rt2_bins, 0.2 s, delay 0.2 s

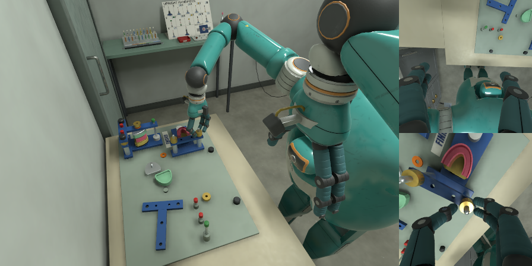R 376 -330 109, 0 0 -100, -83 -56 0, 29, tips 0 -23 145, 12 22 146, -12 23 147. L 342 146 406, 0 0 -100, 0 -100 0, 126, tips 0 75 145, 12 -74 147, -12 -74 147. Base. Camera 565 336 707, -21 -72 -66, -95 30 -2

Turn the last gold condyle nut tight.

0 128 128 128 128 128 128 244 128 133 126 128 125 127 128 125 127 128 128 128 128 128 128 0 128 128 128 128 128 128 128 128 128 128 128 128
